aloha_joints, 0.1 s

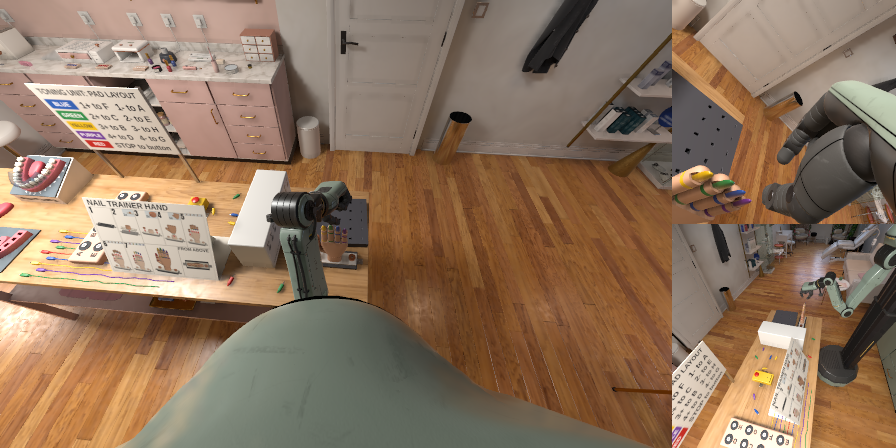R joints -8 11 137 -35 -106 -2, 538 -58 1148, 5 -35 -93, 93 -31 17, 14, tips 19 33 149, 20 79 150, 8 52 90, -13 48 80. Torso joints 752. Base. Head -6 55. Camera 102 -7 1722, 57 -6 -82, -10 -99 0
[-0.137, 0.201, 2.396, -0.609, -1.850, -0.027, 0.12, 0.019, 0.033, 0.149, 0.020, 0.079, 0.150, 0.008, 0.052, 0.090, -0.013, 0.048, 0.080, 0.752, 0.000, 0.000, 0.000, -0.104, 0.960]

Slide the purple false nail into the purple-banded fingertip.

[-0.152, 0.252, 2.406, -0.631, -1.909, -0.059, 0.25, 0.019, 0.022, 0.149, 0.019, 0.090, 0.150, 0.007, 0.052, 0.090, -0.013, 0.049, 0.079, 0.752, 0.000, 0.000, 0.000, -0.106, 0.959]
